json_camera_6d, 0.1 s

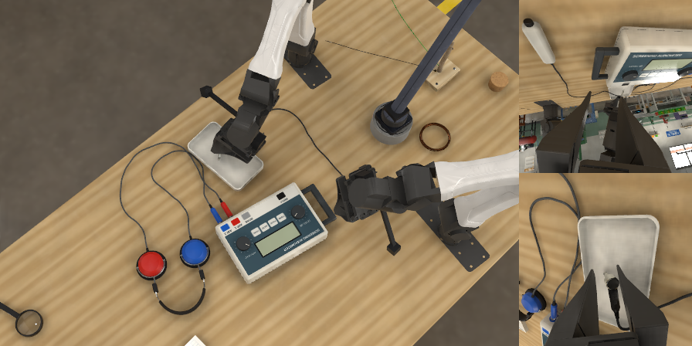R -103 -67 1709, -33 56 76, 49 -58 65, 30. L 190 79 1559, -53 -7 85, -80 36 -47, 38. Camera 1590, 0 -39 -92
{"right": {"position": [-0.103, -0.067, 1.709], "rotation": [-0.804, -0.589, 0.081, 0.492, -0.583, 0.646], "gripper": 0.030}, "left": {"position": [0.190, 0.079, 1.559], "rotation": [0.271, 0.929, 0.251, -0.804, 0.362, -0.472], "gripper": 0.038}}

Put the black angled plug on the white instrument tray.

{"right": {"position": [-0.103, -0.067, 1.709], "rotation": [-0.804, -0.589, 0.081, 0.492, -0.583, 0.646], "gripper": 0.038}, "left": {"position": [0.190, 0.079, 1.559], "rotation": [0.270, 0.929, 0.251, -0.804, 0.362, -0.472], "gripper": 0.037}}
